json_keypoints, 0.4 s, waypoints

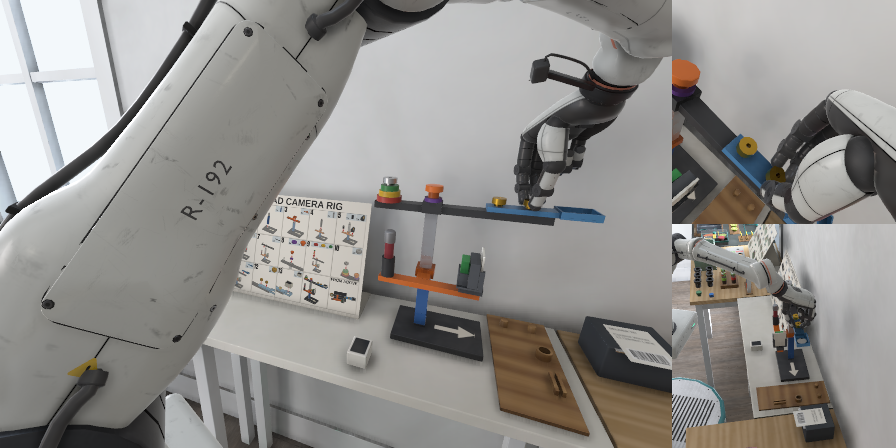R 745 -136 354, 3 2 -100, 83 55 3, 14, tips 27 46 177, 29 86 179, 5 76 177, -14 59 88, -30 57 80. Camera 74 -211 481, 72 62 -31, 65 -76 1
{"arm": {"points": [741.1, -137.5, 474.1, 730.6, -144.9, 353.6, 758.8, -126.3, 354.8], "thumb": [27.3, 46.0, 176.7], "index": [29.2, 86.3, 178.9], "middle": [4.6, 75.9, 177.5], "ring": [-13.9, 59.4, 87.8], "little": [-30.4, 57.5, 79.6]}}

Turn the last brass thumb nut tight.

{"arm": {"points": [741.1, -136.9, 473.6, 727.2, -146.1, 353.0, 761.5, -123.4, 354.3], "thumb": [20.0, 41.8, 175.9], "index": [38.4, 83.8, 177.2], "middle": [5.8, 85.9, 177.5], "ring": [-14.0, 59.6, 87.2], "little": [-29.9, 57.5, 79.8]}}
